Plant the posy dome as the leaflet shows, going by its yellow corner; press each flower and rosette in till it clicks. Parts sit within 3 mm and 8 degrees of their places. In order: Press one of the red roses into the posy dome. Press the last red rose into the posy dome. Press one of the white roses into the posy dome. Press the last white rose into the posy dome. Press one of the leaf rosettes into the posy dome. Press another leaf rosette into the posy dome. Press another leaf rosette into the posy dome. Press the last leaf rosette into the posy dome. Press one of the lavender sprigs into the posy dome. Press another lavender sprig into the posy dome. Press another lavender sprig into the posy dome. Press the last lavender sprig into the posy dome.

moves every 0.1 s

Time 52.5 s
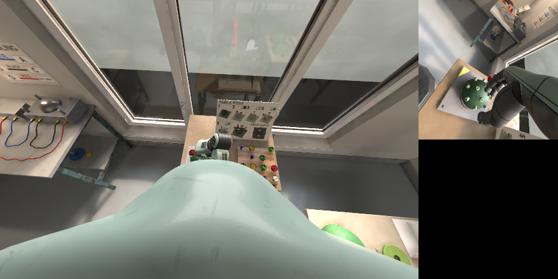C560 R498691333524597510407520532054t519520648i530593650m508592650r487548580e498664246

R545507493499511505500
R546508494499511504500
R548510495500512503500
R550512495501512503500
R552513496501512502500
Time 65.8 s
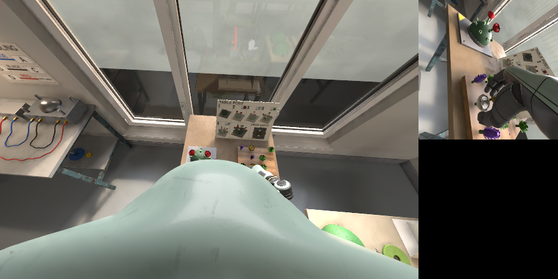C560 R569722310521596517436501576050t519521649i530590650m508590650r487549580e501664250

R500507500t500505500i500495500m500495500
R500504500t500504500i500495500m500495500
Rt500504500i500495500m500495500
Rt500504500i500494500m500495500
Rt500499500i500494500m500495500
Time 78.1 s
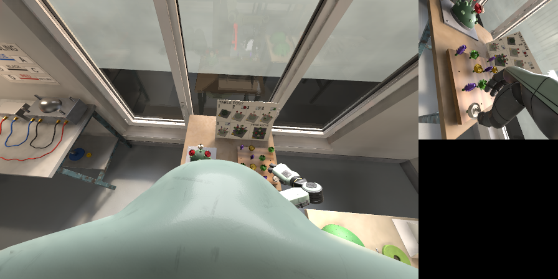C560 R601713309525595517445499584054t519520648i531592650m508593650r487548579e525660255

R510508495
R503504498499500499500
hold
hold
R500500500
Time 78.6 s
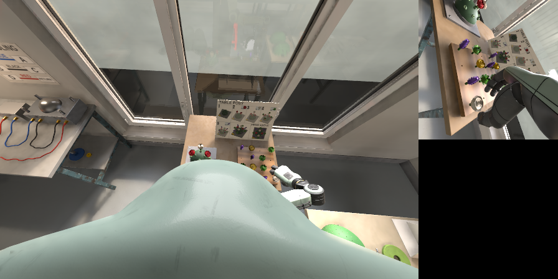C560 R604716307526595516446500584054t519520648i531592650m508593650r487548579e527659255

R500505500
R500510501
R500513501
R500514500t500502500i500499500m500498500
R500512500t500505500i500496500m500495500
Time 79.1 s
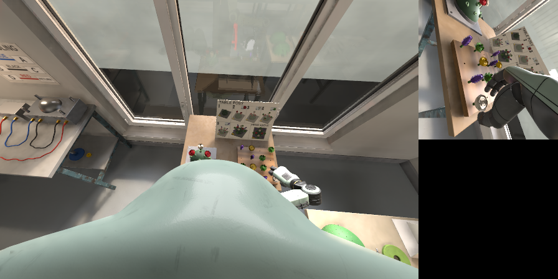C560 R604720308526595516446500584054t519520648i531592650m508593650r487548579e527659255

R500510500
R500507500t500504500i500496500m500495500
R500504500t500504500i500496500m500495500
Ri500496500m500495500
Rt500503500i500496500m500495500
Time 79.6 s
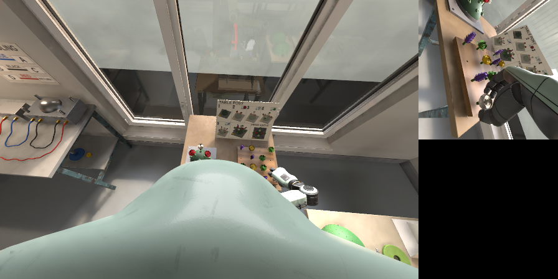C560 R604725308526595516446500584040t519526649i531586650m508584650r487548579e527659256

Rt500504500i500496500m500495500
Rt500499500i500496500m500495500
Rt500505499i500499500m500498499
Rt501518496i499493498m500493497r500501497
R500498500t503532491i498488497m500488495r500500496
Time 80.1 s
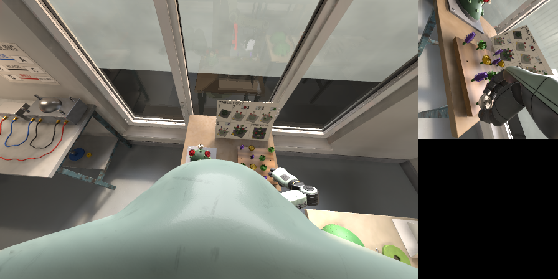C560 R604725308526595516446500584036t520527648i531583650m508581650r487548579e527659256

R500495500t503534490i498485496m500485494
R499492500i498483496m500484494r500500497
R499490500m499483494r500500497
R500485500r500500497
R500482500t503533489r500501497
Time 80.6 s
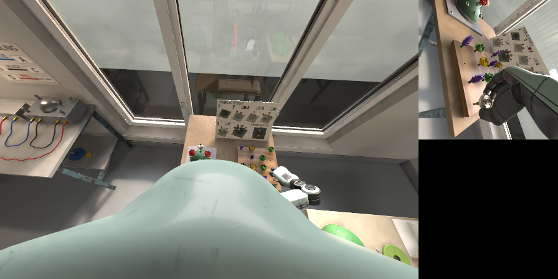C560 R604719308526595516446501584033t520529648i531583650m508580650r487548573e527659255

R500483500m500484494r500501497
R500486500
R500492500r500501497
hold
hold
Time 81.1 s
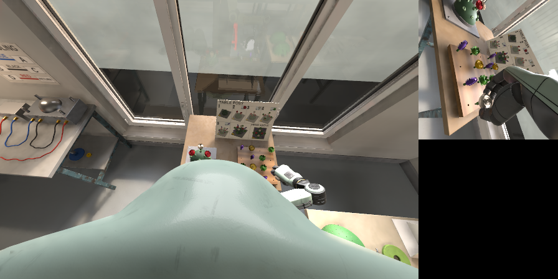C560 R604713308526595516446500584033t520529648i531583650m508581650r486550569e527659255

R500491500501499499500r500502498
R499481500502497498500
R497473500504493497500
R494467502506490495500
R489466504507487494500
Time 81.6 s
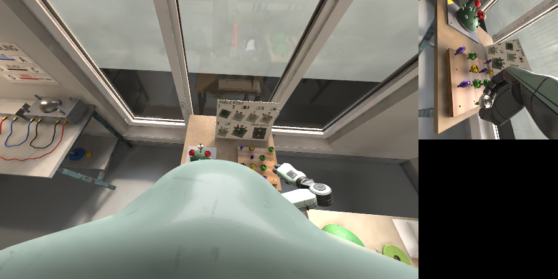C560 R603704308529593523439499580033t520529648i531583650m508581650r486552567e526659255

R483470507508486493500
R475477510508485493500
R468484512507485493500
R463491514507485492500
R461496514507485491500
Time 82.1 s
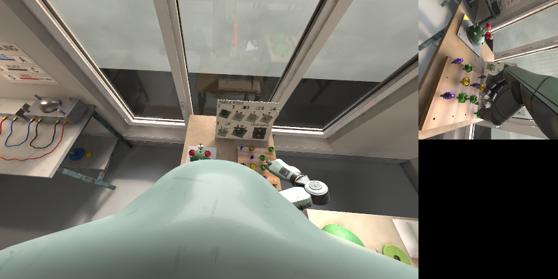C560 R588690315533583546418500558033t520529648i531583650m508581650r486552567e517662254

R460499512506484492500
R458499511505484492500
R457498511505484492500
R456497510504484492500
R456496509503484491500
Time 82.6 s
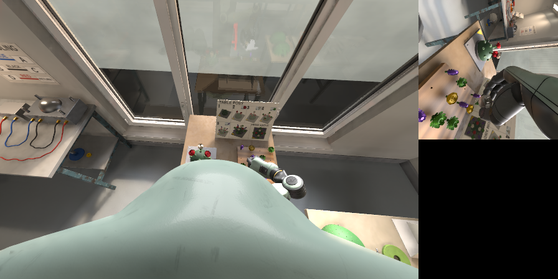C560 R565688322530572562406512531033t520529648i531583650m508581650r486552567e501664250

R455496508502484492500
R455496507501483493500
R455496507500483493500
R454496507499483493500
R453496506498483494500
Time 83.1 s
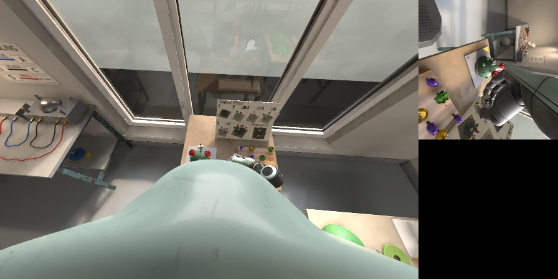C560 R538685326520568571404527501033t520529648i531583650m508581650r486552567e490663243

R453497505497483495500
R453499504497482495500
R453502503496482496500
R454504502495482497500
R455506500495482498500
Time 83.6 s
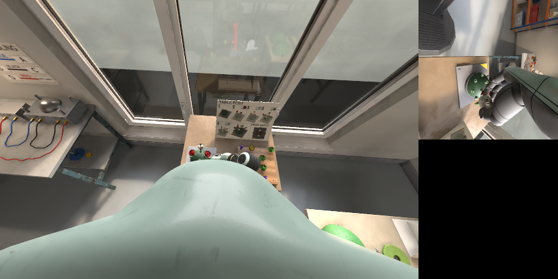C560 R511686328503572569413536467033t520529648i531583650m508581650r486552567e490662236

R456509499495483499500
R459512499495484499500
R464513499495485500500
R467516500495485500500
R470519500496486500500
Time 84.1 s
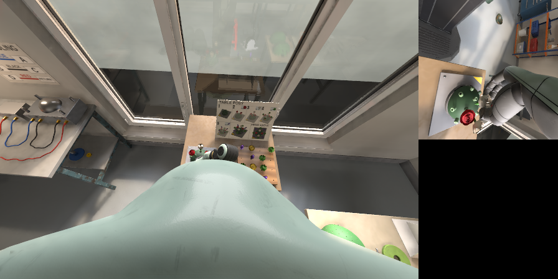C560 R488693327486578561428534439033t520529648i531583650m508581650r486552567e495663236

R478519502497491501500
R487516503
R495509502500499501500
hold
hold
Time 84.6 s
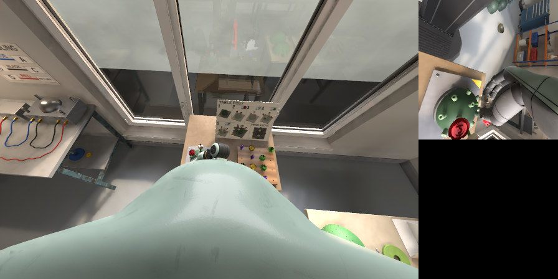C560 R482699328481580557434532433033t520529648i531583650m508581650r486552567e496663236

hold
R500502501500499502500
R501505502500499503500
R501505502500499502500
R500504502
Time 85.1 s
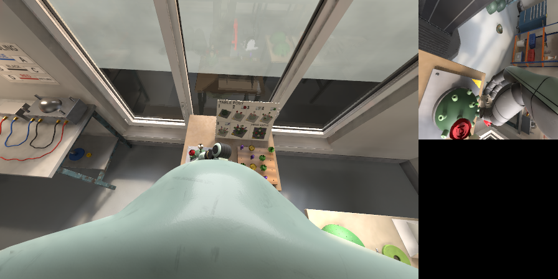C560 R482701329477579557434530432033t520529648i531583650m508581650r486552567e496663237

R500505502
R500505502
R500505502
R500505503
R500505503
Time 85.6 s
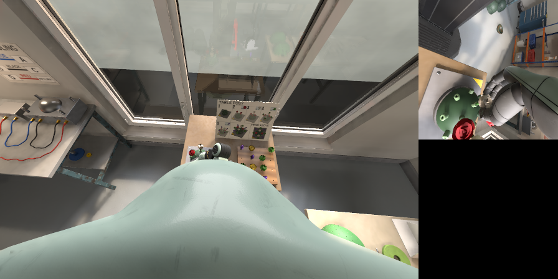C560 R482704330477579557434530432033t520529648i531583650m508581650r486552567e496663238

R500504502
R500505502
hold
R500500500
hold
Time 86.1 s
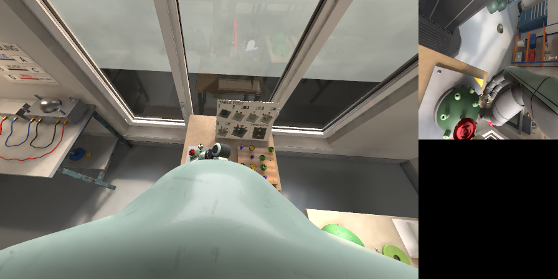C560 R482705331477579557434530432033t519530648i531583650m508581650r486552567e496663239

R501500500
hold
hold
hold
Rt502520495i499489497m499490496
Rt500503500i500498500m500498500
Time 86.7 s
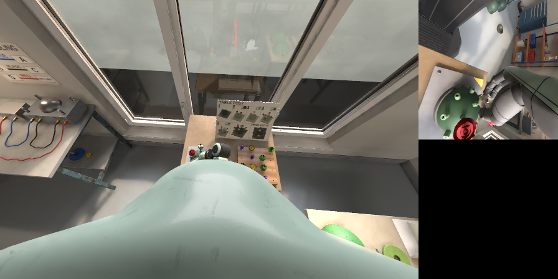C560 R482705330477579557434530432034t519529648i531583650m508581650r486552567e496663238

R501501500500499500500t500499500i500501500m500501500
hold
R501500500t500500499i500501500m500501500
R501499499t500499500i500501500
R502493497t501496500i500504500m500503500
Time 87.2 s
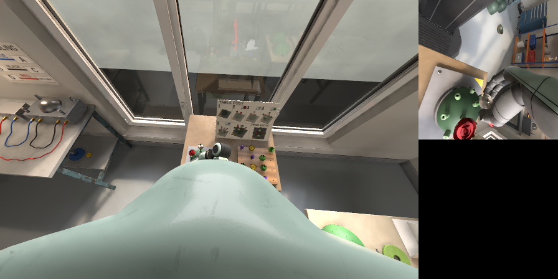C560 R482704330477579557434530431039t519527648i531586650m508584651r486552567e496663238

R504487495t501493500i500507500m501508499r500498505
R509484495501502499500t500493500i500508499m501510498r500498506
R515484496501504499500i500504499m500507499r500499506
R520487498502507500500t500498500i500501500m500502500r500499507
R523492501503510500500r500499506
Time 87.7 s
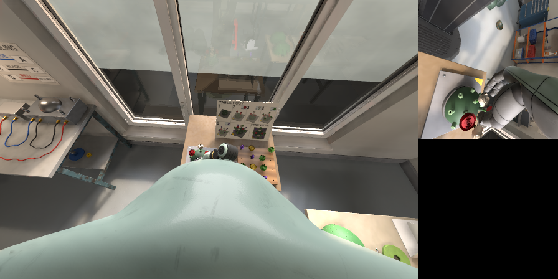C560 R490696328482577561429532438054t519520648i531593650m508593650r487550576e495663237

R527496503503512499500r500498505
R531498504504513499500
R535500506505515499500
R539501507505517500500r500500501
R541503508505517500500
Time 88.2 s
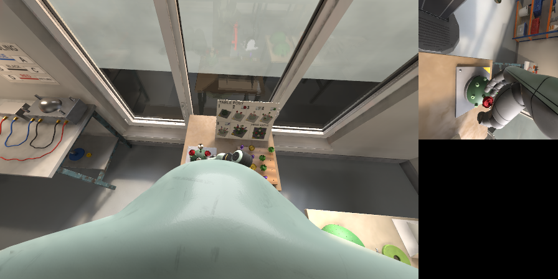C560 R510696332500572569414536463054t519520648i531593650m508593650r487548579e491663236

R542506509505517501500
R543507510505517502500
R544507510504518502500
R544508510503518503500
R545509511503517504500
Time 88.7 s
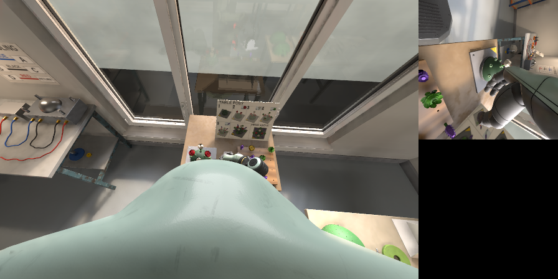C560 R535699337519567572405532495054t520520648i531593650m508593650r487548580e491663242

R546509512502517505500
R547509512501517506500
R547509512500517507500
R546509513499516508500
R545508513498515509500
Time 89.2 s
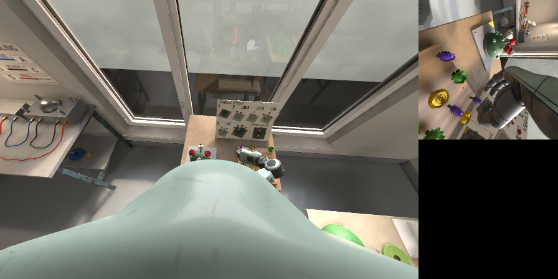C560 R562705343530571564405518525054t520520648i531593650m508593650r487548580e503663252

R545508514497515509500
R544507515495515509500
R543506515494514509500
R543506515494514509500
R543506516494514509500
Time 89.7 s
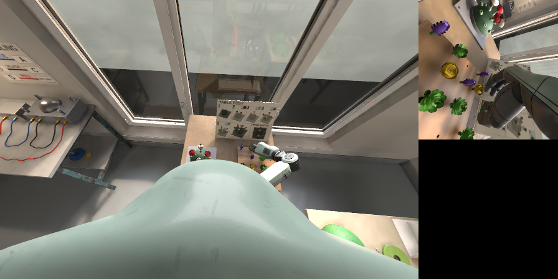C560 R587709351531582548413504549054t520520648i531593650m508593650r487548580e523659265

R542505516493513509500
R540506517492512509500
R536507516492511507500
R531509514493510506500
R521510510496506503500
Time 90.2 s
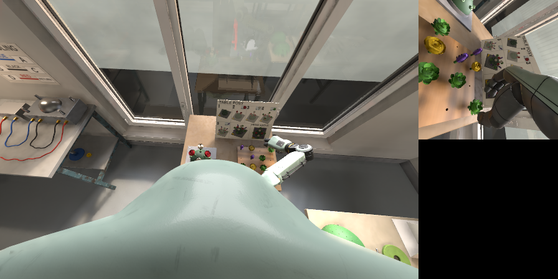C560 R607714358526592530425500566054t520520648i531593650m508593650r487548580e545647278

R512510506498502501500
R504507502499501500500
hold
hold
hold
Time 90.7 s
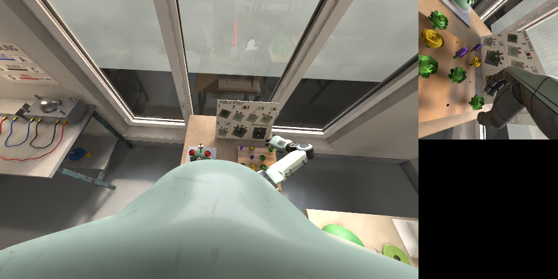C560 R609717359526592528426500567054t520520648i531593650m508593650r487548580e549644281

R499504501
R499509501501499499500
R499512501
R499513500500500500500t500501500i500498500m500498500
R500512500t500505500i500495500m500495500
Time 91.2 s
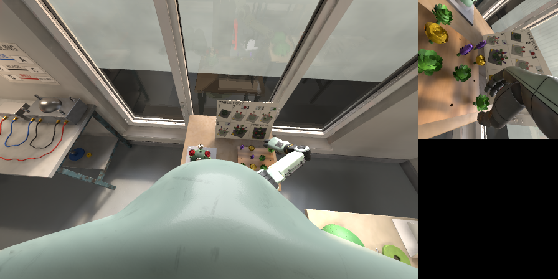C560 R608722360526592529426500567053t520520648i531592650m508592650r487548580e550643282

R500510500i500495500
R500507500i500494500m500495500
R500505499t500503500i500494500m500495500
R500502500t500503500i500494500m500495500
Rt500503500i500494500m500495500
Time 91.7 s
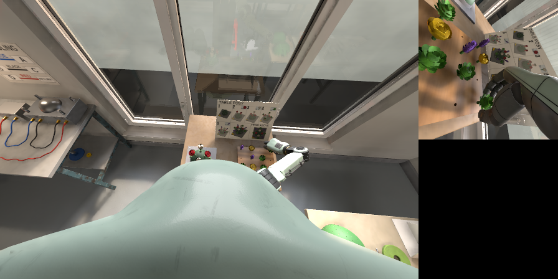C560 R608725360526592529426500567038t520526648i531583650m508583650r487548580e551642283

Rt500504500i500494500m500495500
Rt500499500i500499500m500495500
Rt500505499i499496499m500498499
Rt501519496i498491497m499493497r500501497
R500498499t502531492i498485496m499488495r500500496
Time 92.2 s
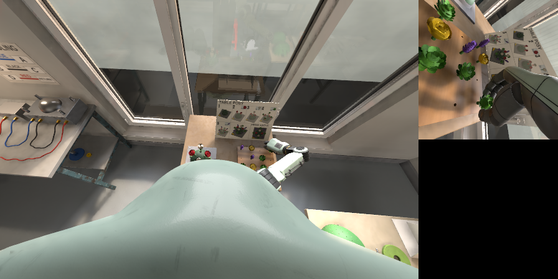C560 R608725360526592529426500567034t519527648i531580650m508580649r486549578e551642283

R500495500
R500492500t503530491i498484495m500486495r500500497
R500489500t503529492r500500497
R500485500r500500497
R500482500r500501497
